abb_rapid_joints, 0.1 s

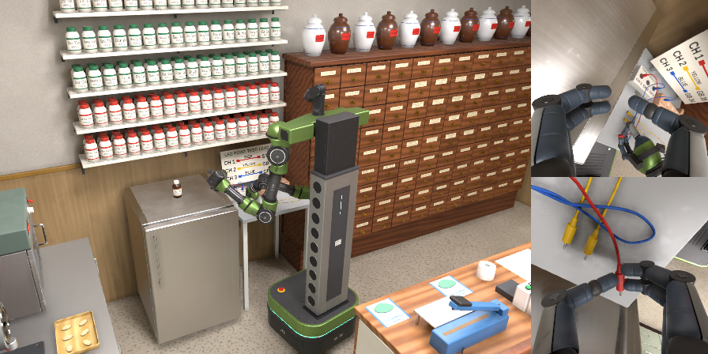R joints -57 10 100 155 71 33, 410 182 27, 10 4 -99, -91 -40 -11, 3, tips 0 -10 127, 12 10 130, -12 11 130. L joints 45 5 126 81 -100 100, 496 360 214, 65 -24 -73, 26 -83 50, 21, tips 0 20 130, 12 -18 130, -12 -18 131. Torso joints 500. Base. Camera -1659 1605 1385, 73 -54 -41, -60 -80 0
T_ROB_R: MoveAbsJ [-56.6,10.2,100.1,155.1,70.9,32.7], vmax, fine, tool0;
T_ROB_R: g_MoveTo 3.5;
T_ROB_R: Set_thumb [0.0,-10.1,126.6];
T_ROB_R: Set_index [11.5,10.0,129.7];
T_ROB_R: Set_middle [-11.5,11.1,130.1];
T_ROB_L: MoveAbsJ [44.6,4.6,125.6,80.6,-100.1,99.8], vmax, fine, tool0;
T_ROB_L: g_MoveTo 20.7;
T_ROB_L: Set_thumb [0.0,19.6,129.6];
T_ROB_L: Set_index [11.5,-18.4,130.3];
T_ROB_L: Set_middle [-11.5,-18.1,130.6];
Set_torso [499.8];
Set_base [0.0,0.0,0.0];

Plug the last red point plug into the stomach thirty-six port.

T_ROB_R: MoveAbsJ [-58.7,4.9,108.5,146.0,64.8,28.7], vmax, fine, tool0;
T_ROB_R: g_MoveTo 0.0;
T_ROB_R: Set_thumb [0.0,1.2,119.4];
T_ROB_R: Set_index [11.5,0.3,124.3];
T_ROB_R: Set_middle [-11.5,0.3,124.1];
T_ROB_L: g_MoveTo 20.5;
T_ROB_L: Set_thumb [0.0,19.8,129.6];
T_ROB_L: Set_index [11.5,-19.0,130.7];
T_ROB_L: Set_middle [-11.5,-18.4,130.8];
Set_base [0.1,0.0,0.0];
